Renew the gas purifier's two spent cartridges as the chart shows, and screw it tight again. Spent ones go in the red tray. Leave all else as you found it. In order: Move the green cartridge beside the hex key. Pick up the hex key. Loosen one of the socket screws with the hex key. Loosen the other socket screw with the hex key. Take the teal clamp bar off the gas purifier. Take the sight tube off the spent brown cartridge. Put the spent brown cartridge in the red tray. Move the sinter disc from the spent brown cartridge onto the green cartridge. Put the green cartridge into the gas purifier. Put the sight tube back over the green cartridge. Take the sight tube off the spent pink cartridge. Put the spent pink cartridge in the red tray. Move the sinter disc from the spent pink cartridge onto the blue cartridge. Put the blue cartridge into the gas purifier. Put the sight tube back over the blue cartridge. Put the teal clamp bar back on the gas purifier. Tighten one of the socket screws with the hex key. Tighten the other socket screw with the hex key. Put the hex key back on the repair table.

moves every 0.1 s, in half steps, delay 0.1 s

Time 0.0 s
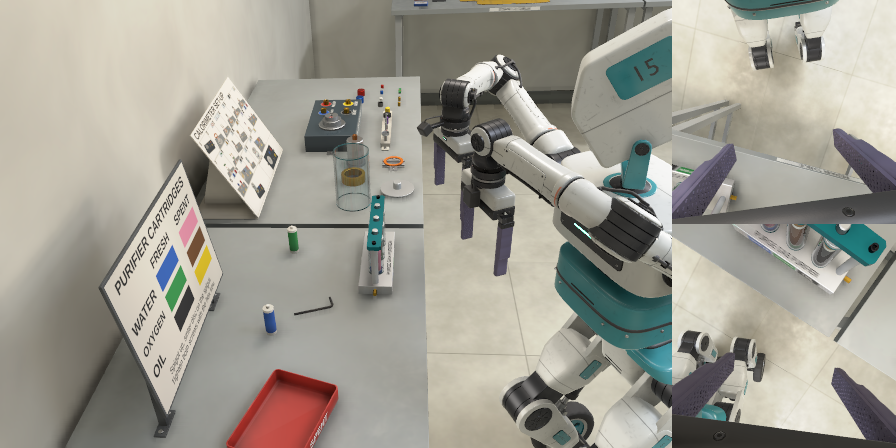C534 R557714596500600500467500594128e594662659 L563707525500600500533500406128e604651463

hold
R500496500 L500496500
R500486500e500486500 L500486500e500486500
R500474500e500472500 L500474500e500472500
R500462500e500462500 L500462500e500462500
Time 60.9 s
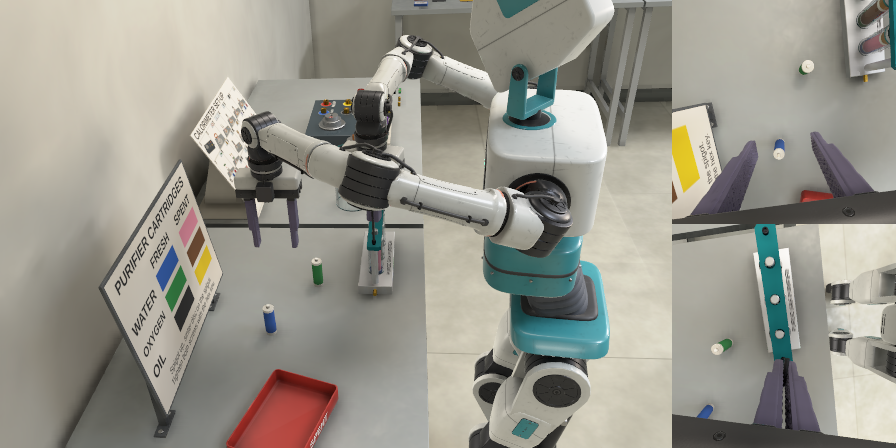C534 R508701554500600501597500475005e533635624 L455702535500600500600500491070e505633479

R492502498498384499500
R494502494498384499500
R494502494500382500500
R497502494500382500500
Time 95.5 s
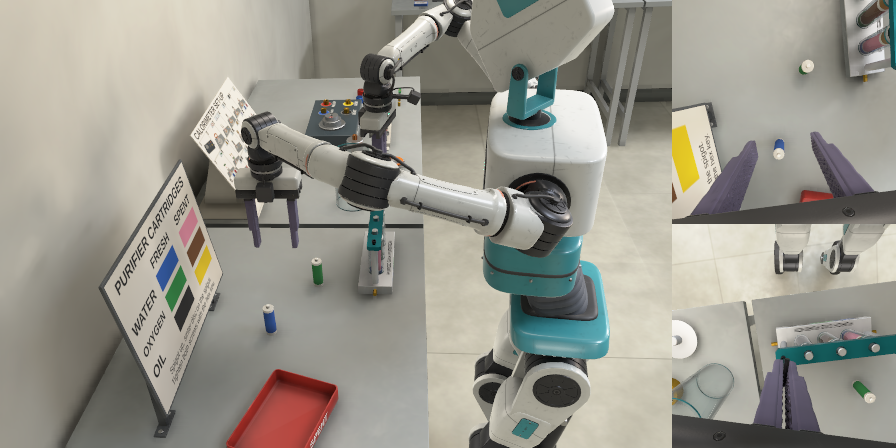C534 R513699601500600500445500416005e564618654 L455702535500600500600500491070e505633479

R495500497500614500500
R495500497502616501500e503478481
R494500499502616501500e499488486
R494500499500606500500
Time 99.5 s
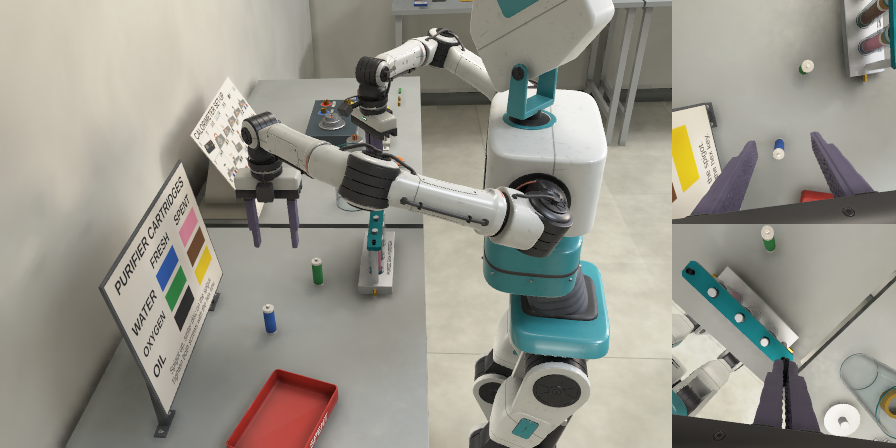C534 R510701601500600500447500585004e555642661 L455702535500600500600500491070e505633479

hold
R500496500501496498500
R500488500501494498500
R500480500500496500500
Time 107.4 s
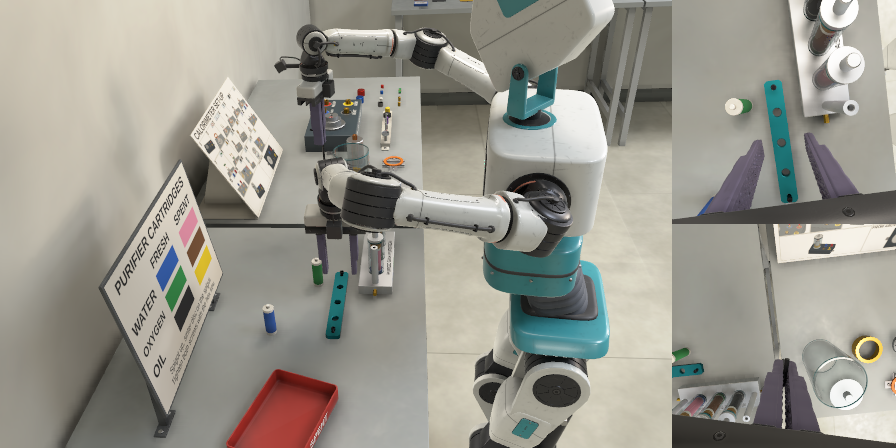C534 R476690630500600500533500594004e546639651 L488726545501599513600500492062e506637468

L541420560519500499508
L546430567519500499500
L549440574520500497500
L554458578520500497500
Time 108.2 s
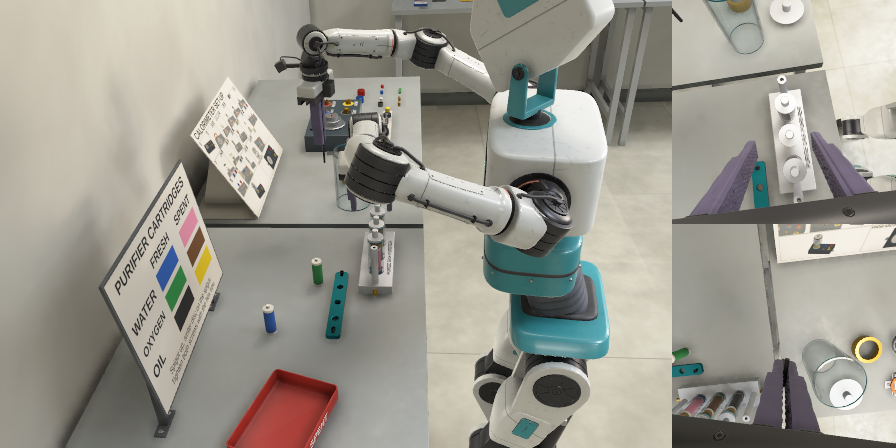C534 R476690630500600500533500594004e546639651 L508706575503592538600500492071e508628475

L508534511507502499500
L501520503
hold
hold
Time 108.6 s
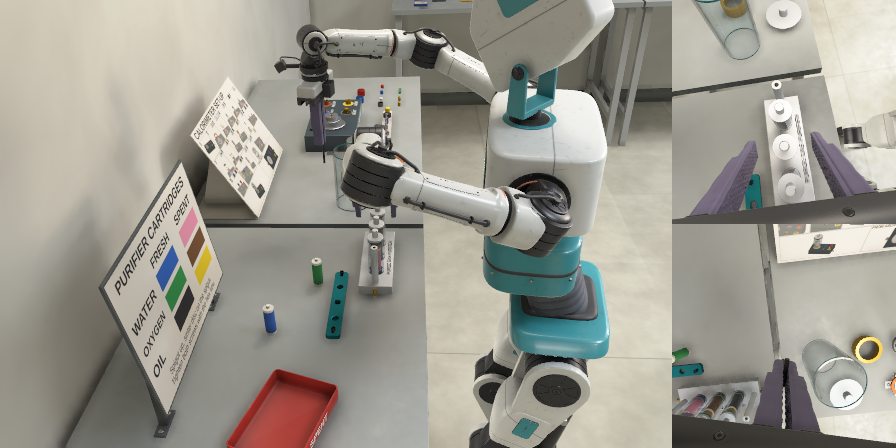C534 R476690630500600500533500594004e546639651 L510712577504591542600500491071e507631477

hold
L499524497500500500488
L501550498500500500477
L502574501
L500584500500498500473
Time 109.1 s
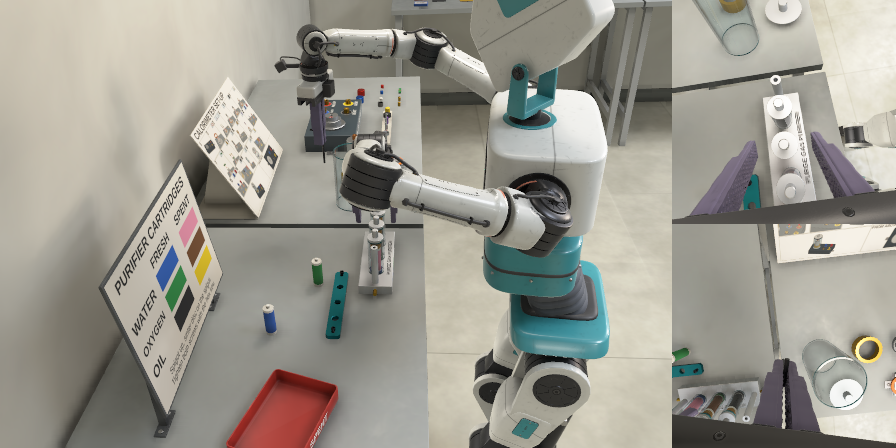C534 R476690630500600500533500594004e546639651 L510718577504591542600500491071e506633477

L500570500
L500546500
L500522500
hold
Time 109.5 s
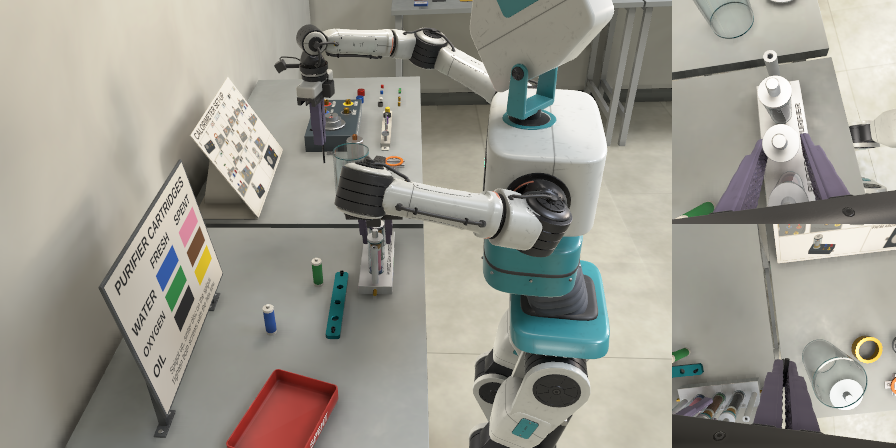C534 R476690630500600500533500594004e546639651 L510733577504591542600500492044e503640481

L500500500
L500500500500500500485
hold
hold
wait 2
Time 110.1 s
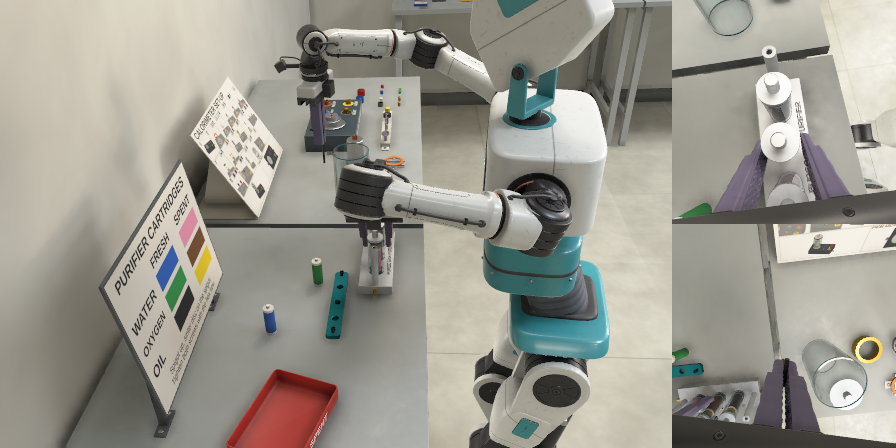C534 R476690630500600500533500594004e546639651 L510733577504591542600500492036e503640481

hold
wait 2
L500482500500500500492
L500460500e507478490
L500434500e513466484
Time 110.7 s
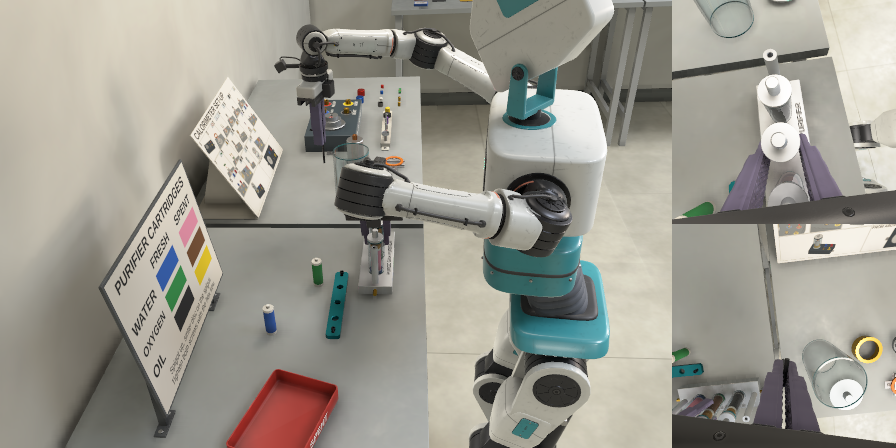C534 R476690630500600500533500594004e546639651 L510731577504591542600500492035e503639481

L500414500e516462479
L497406501e516464479
L493410505e514470487
L476432519e506486506
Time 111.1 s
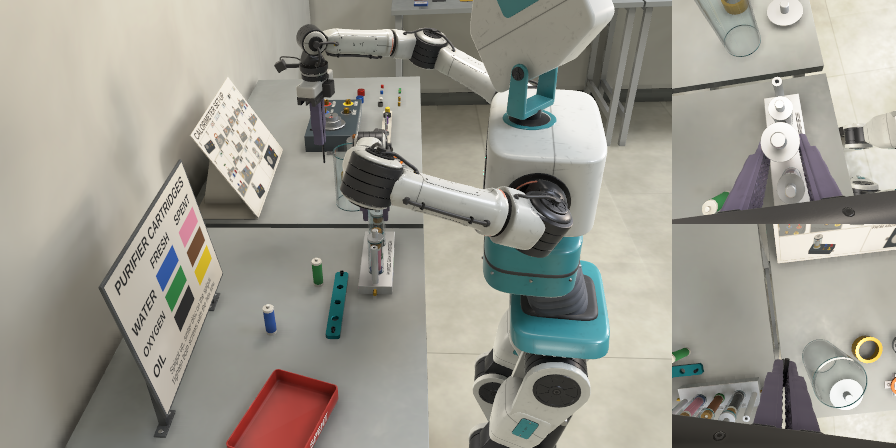C534 R476690630500600500533500594004e546639651 L509710578503591542600500492035e507630476

L458458537e497502528
L442496551e487520545
L433528555502500501500e483536557
L438562549e483550554
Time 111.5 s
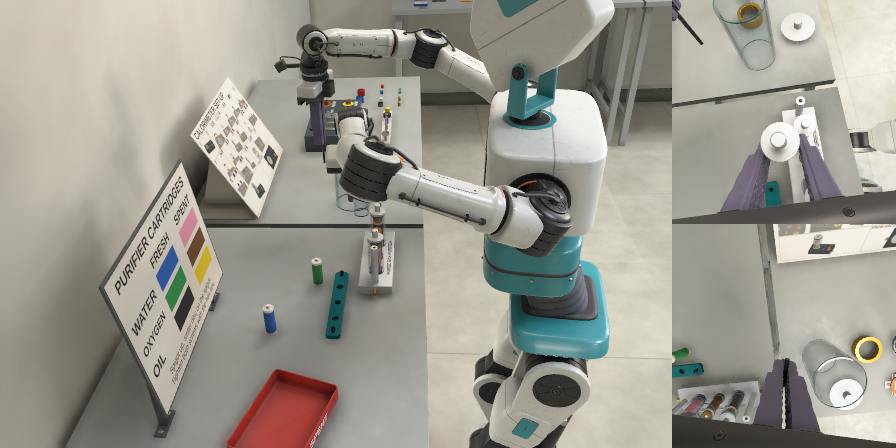C534 R476690630500600500533500594004e546638651 L499706586504591541600499491035e506631482

L449584541e484556548
L464596529e486558540
L478602516e489554528
L489594508
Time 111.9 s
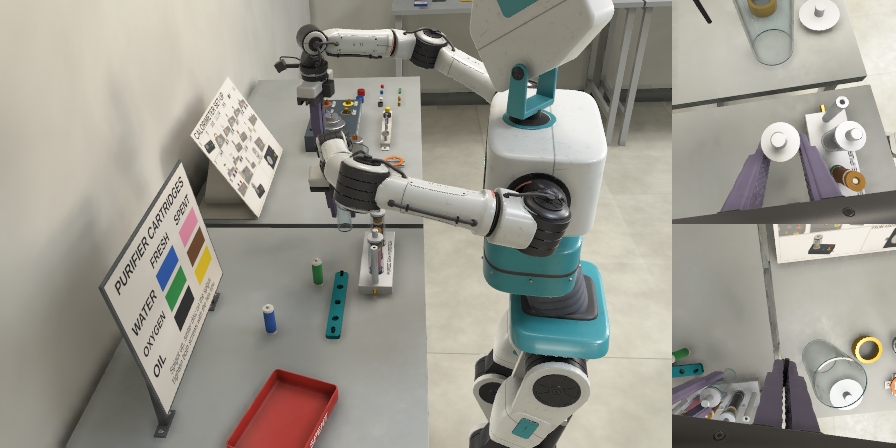C534 R476690630500600500533500594004e546639651 L489724593504591542600499491035e502643493

L495576502
L498550499
L500528500500500500517
L500512500
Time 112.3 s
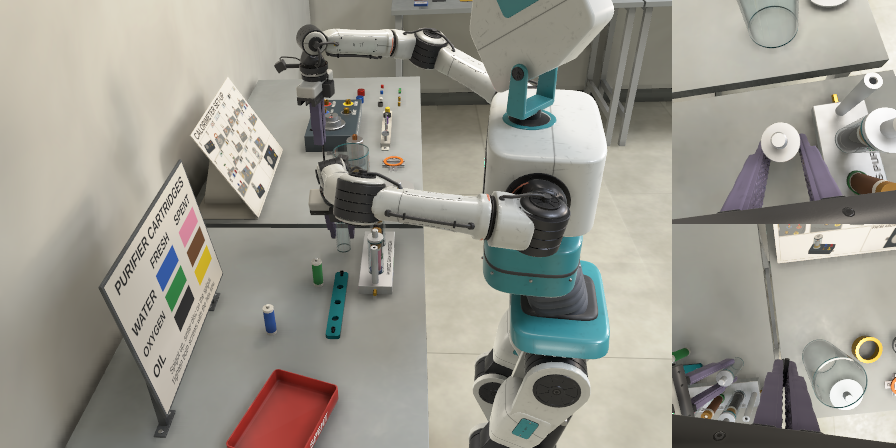C534 R476690630500600500533500594004e546639651 L488739594504591542600500492035e501652496

hold
hold
hold
hold
L500474500
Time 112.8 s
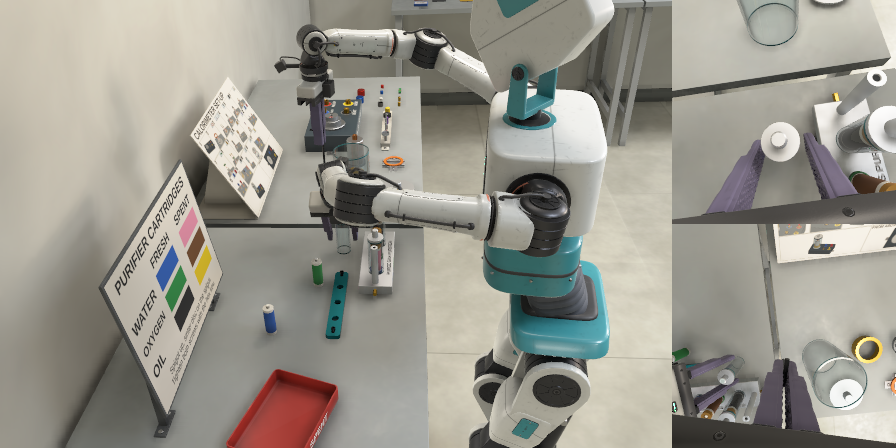C534 R476690630500600500533500594004e546639651 L488740594504591542600500492052e501653497

L500444500
L501422498497500501500
L506412494493500501500
L521414482481500501500
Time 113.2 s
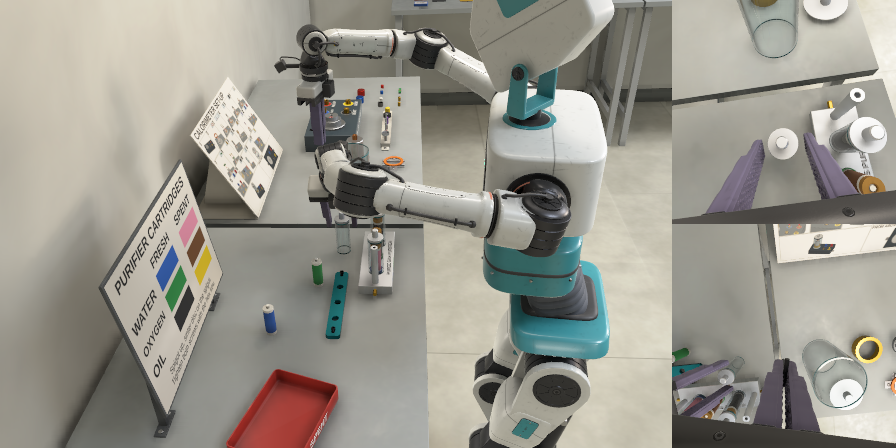C534 R476690630500600500533500594004e546639651 L489724594503592540600500492052e502644495

L540426467470500502497
L564448452464500504500
L577474439462500503500e532436526
L574508442465500502500
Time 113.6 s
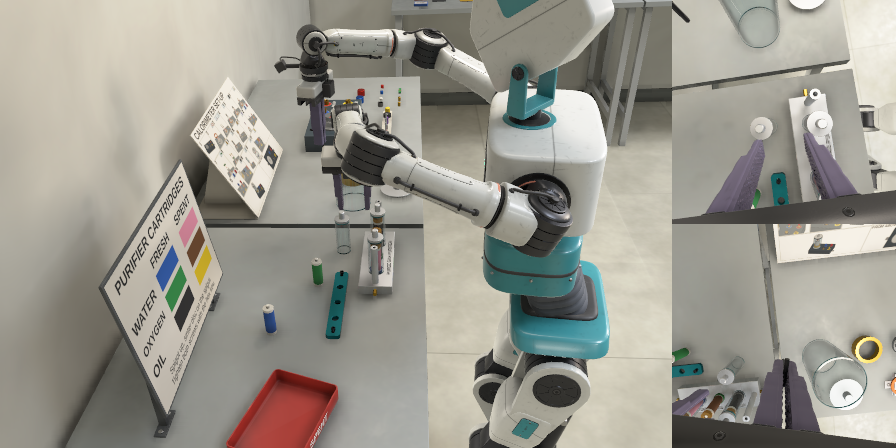C534 R476690630500600500533500594004e546639651 L501712584501599517600501492052e508629499

L558532454470500502500
L535542473479502500500
L513536489488502501500
L502522496
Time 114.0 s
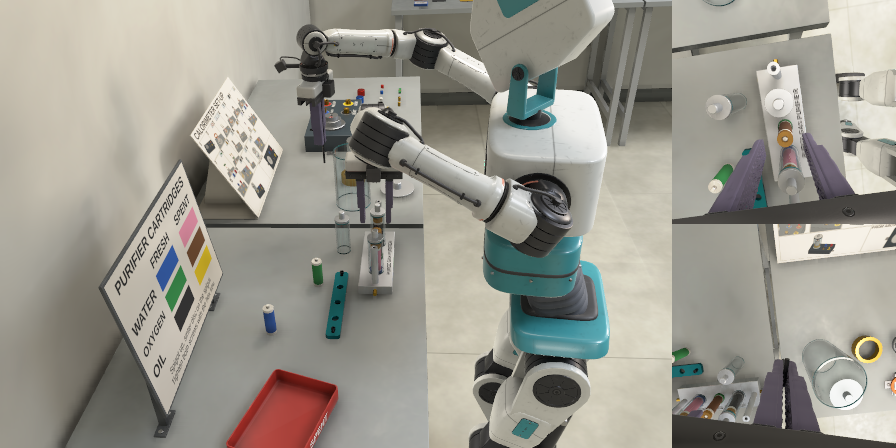C534 R476690630500600500533500594004e546639651 L510719577499600501600501491049e510628505

hold
hold
hold
L500512500500500500495
L500528500500500500486
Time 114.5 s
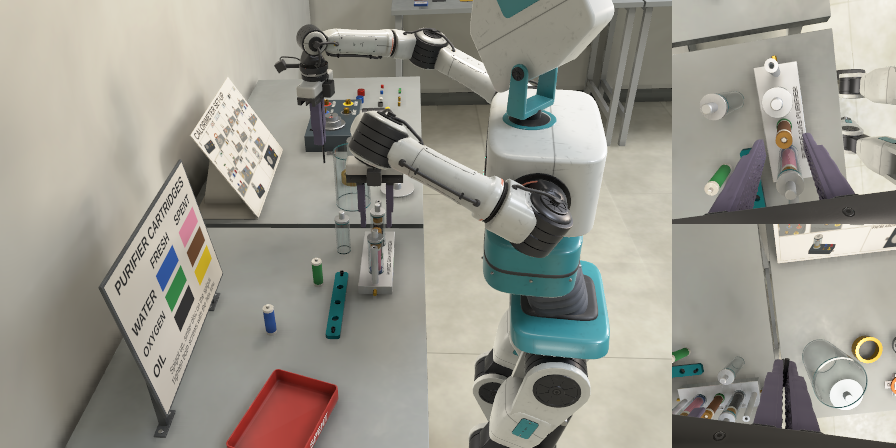C534 R476690630500600500533500594004e546639651 L509721577499600500600501491049e510629506

L500542500
L500548500500500500486
L502542501
L500526500
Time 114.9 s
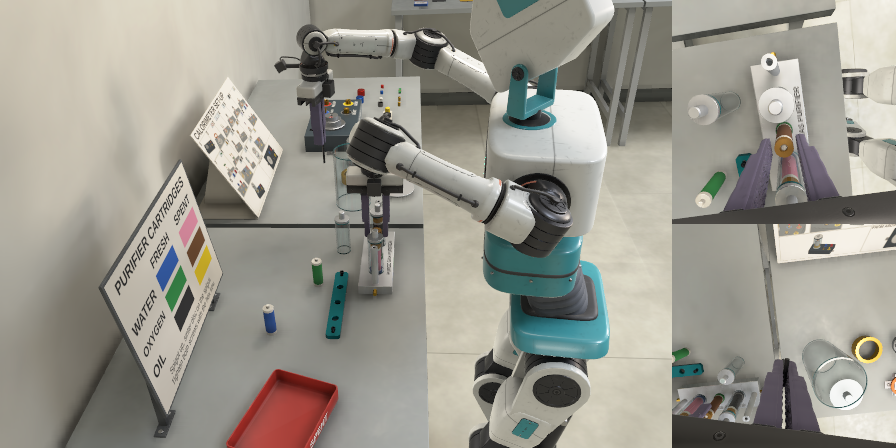C534 R476690630500600500533500594004e546639651 L509730577500600500600500491032e509634508

L500512500
hold
hold
L500500500500500500485
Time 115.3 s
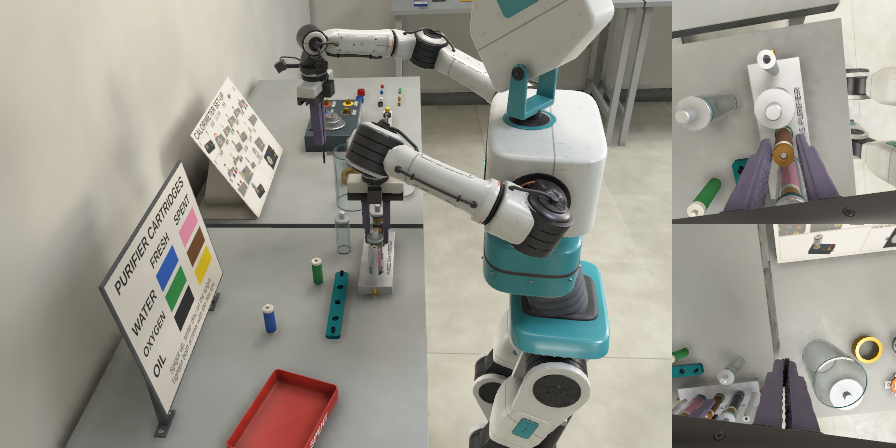C534 R476690630500600500533500594004e546639651 L510732577500600500600500491032e508635508

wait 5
L500500500500500500491
hold
hold
L497484501
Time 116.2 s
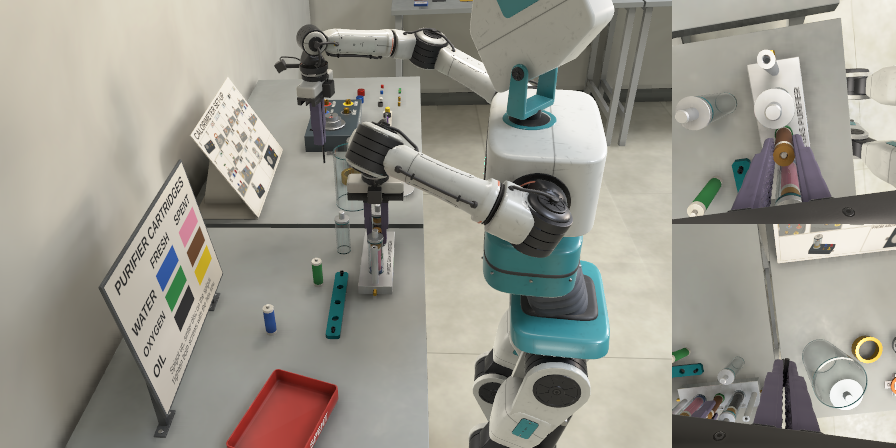C534 R476690630500600500533500594004e546639651 L510732577500600500600500491023e508635508

L493470501
L471472503
L449482502
L438486492
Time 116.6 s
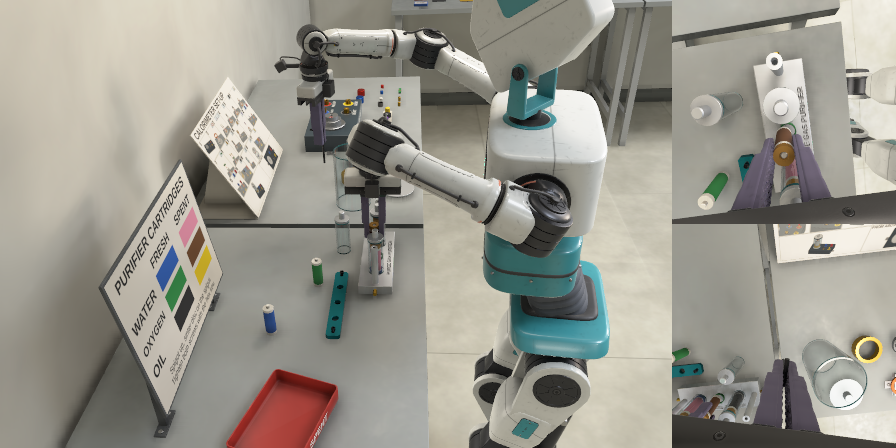C534 R476690630500600500533500594004e546639651 L505727578500600500600500491023e508634507

L441486475e493500476
L447486447e491490452
L452484420e490486429
L457486407e493486415
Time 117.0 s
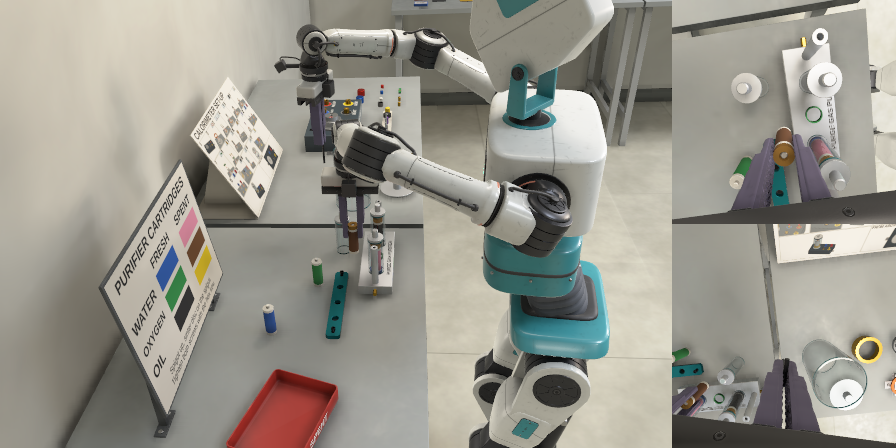C534 R476690630500600500533500594004e546639651 L494725572500600500600500491023e507634501

L461488402e496490414
L467490401e500492414
L469490400e506494415
L469492400e512498418
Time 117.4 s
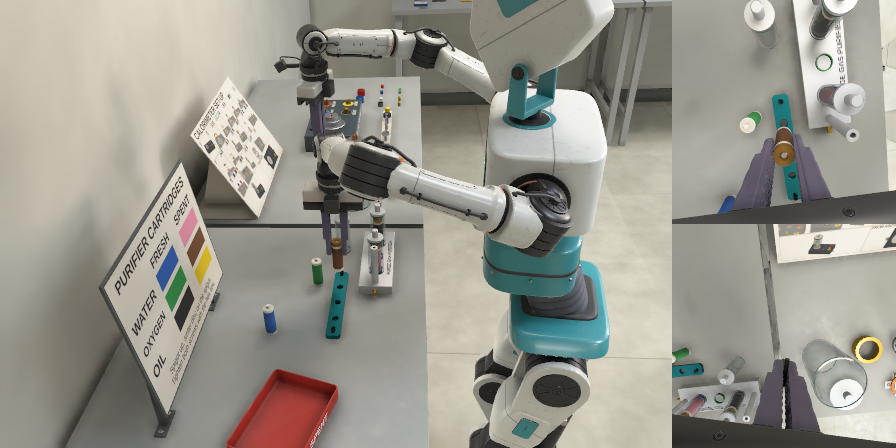C534 R476690630500600500533500594004e546638651 L485722550499600501600501491023e506631481

L469492400
L474494400
L475496398
L475496398
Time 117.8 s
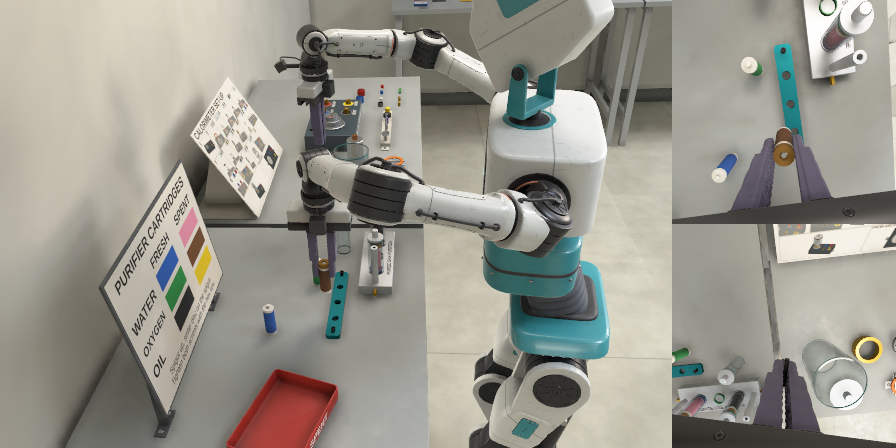C534 R476690630500600500533500594004e546639651 L479720528500600501600501491023e509632462

L475498398e529508432
L475498398e529514436
L476498399e527532435
L476502399
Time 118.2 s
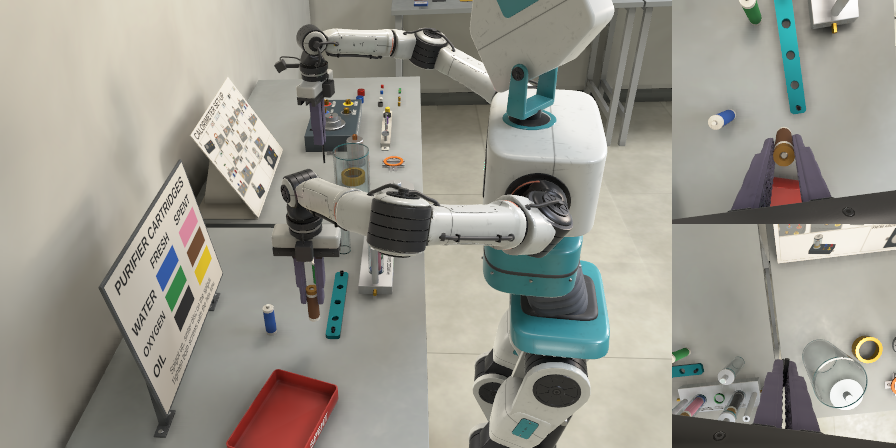C534 R476690630500600500533500594004e546639651 L473720503500600501600500491023e518637442

L476504399
L476504399
L477508397
L478514400e527536462
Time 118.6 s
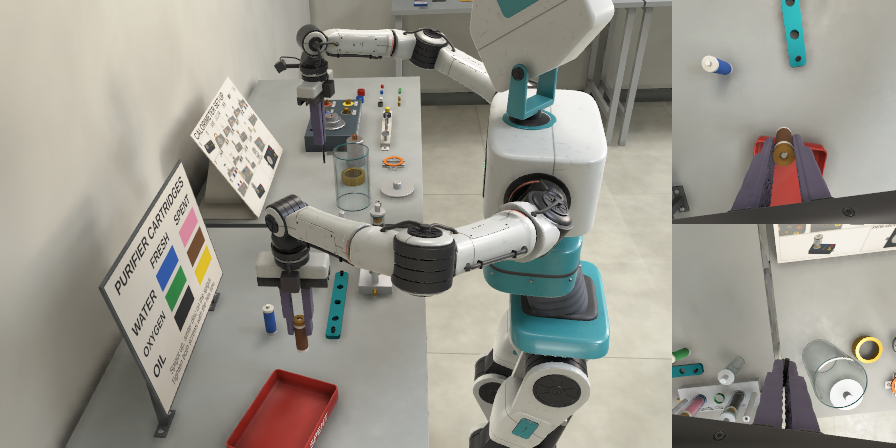C534 R476690630500600500533500594004e546639651 L468721480500600501600500491023e526643430

L482522407e523532469
L486534429
L490544454
L495554479
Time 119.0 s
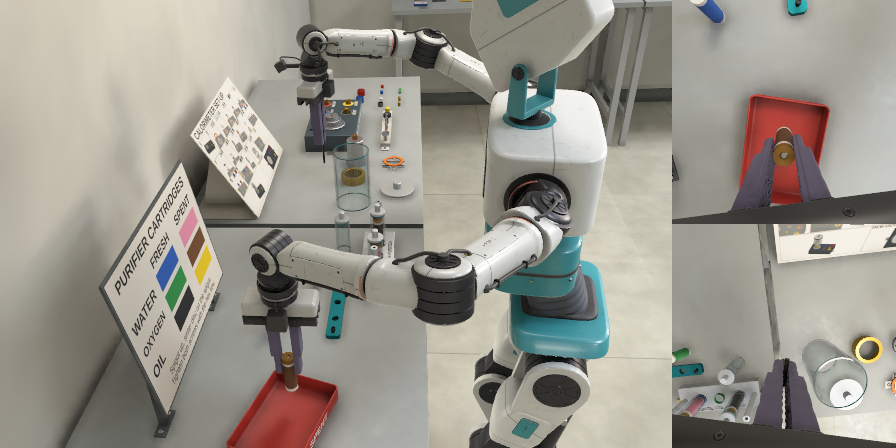C534 R476690630500600500533500594004e546639651 L465727462500600501600500491023e529649425

L498556495
L500542500
L500524500500500500511
L499510502
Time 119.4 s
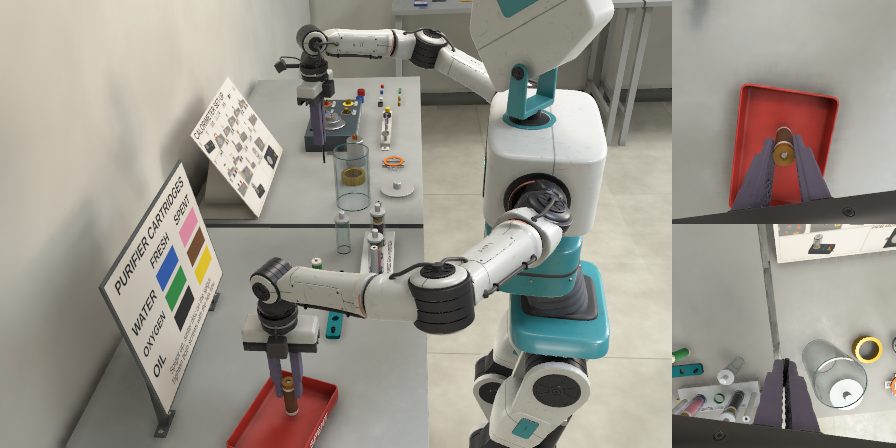C534 R476690630500600500533500594004e546639651 L464736461500600500600500491023e528651425

hold
hold
hold
hold
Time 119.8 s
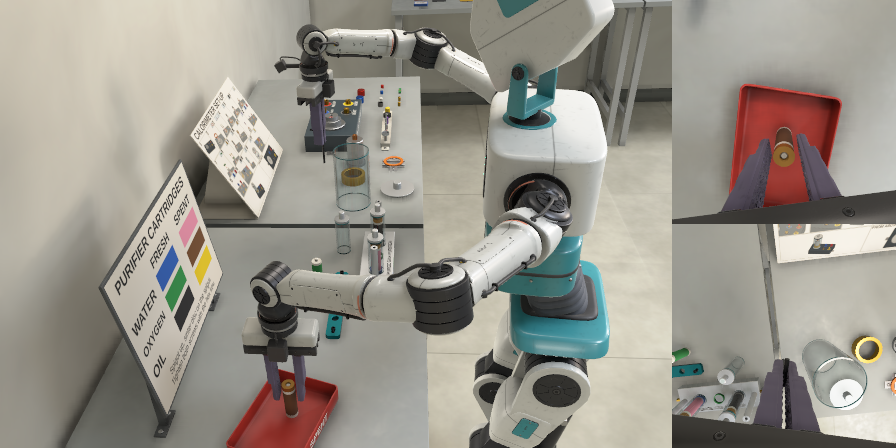C534 R476690630500600500533500594004e546639651 L464738461500600500600500491034e528652426

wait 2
L500482500
L500466500500500500497
L502466501
L503478499
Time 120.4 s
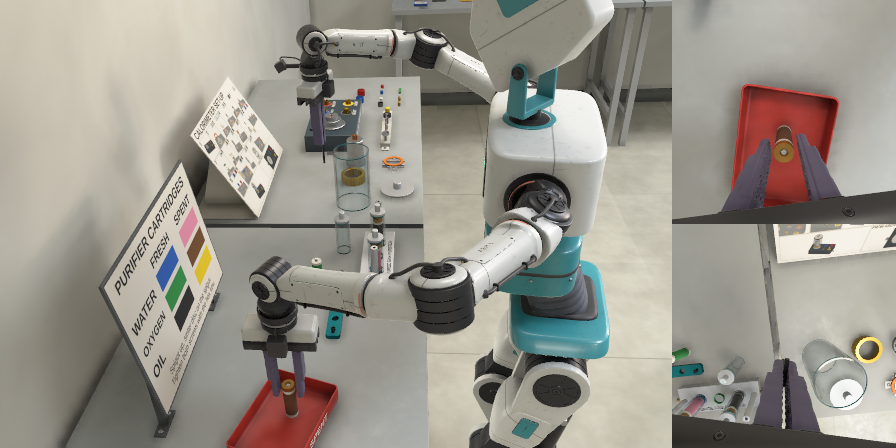C534 R476690630500600500533500594004e546639651 L464734461500600500600500491034e529651425

L500490500
hold
hold
L501500498500500500486
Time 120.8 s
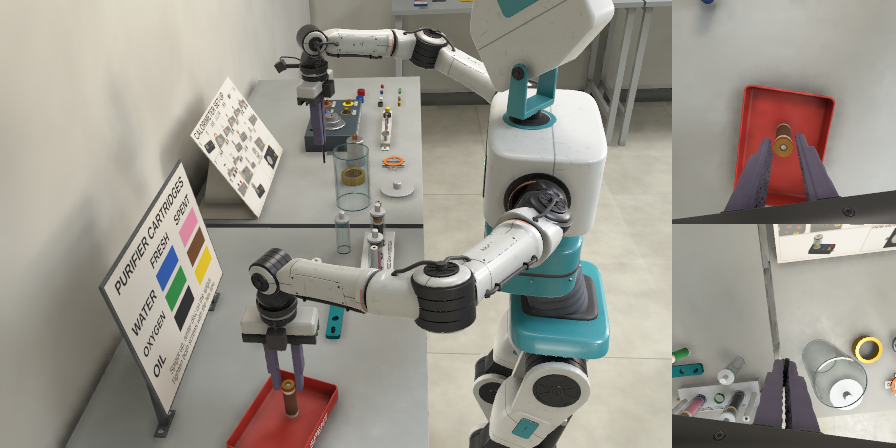C534 R476690630500600500533500594004e546639651 L464731461500600500600500491031e529650425

hold
L498502499
hold
L500502500500500500492
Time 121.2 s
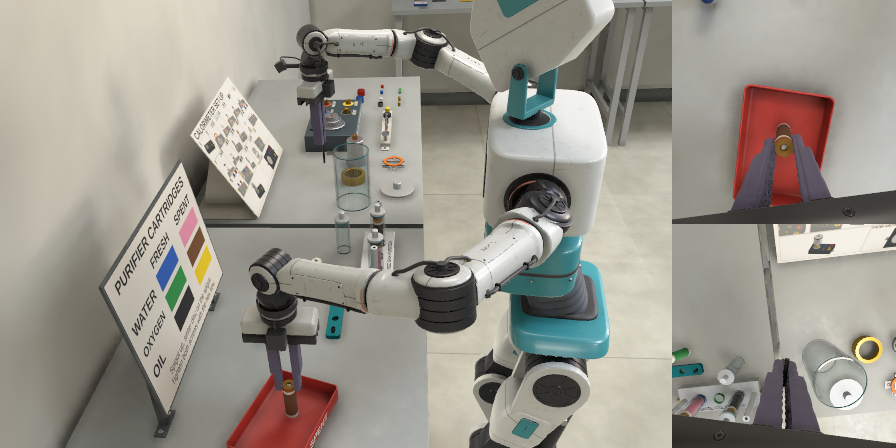C534 R476690630500600500533500594004e546639651 L464731461500600500600500491023e529650425

hold
hold
L500488500
L500474504
